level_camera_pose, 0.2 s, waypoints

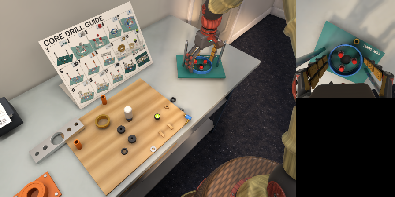R 245 671 741, 1 100 -1, 88 0 48, 121. Camera 700, -1 78 62, 100 1 0
R561668435501600499588500548121

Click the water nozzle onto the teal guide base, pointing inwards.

R561654435501600501588499548121
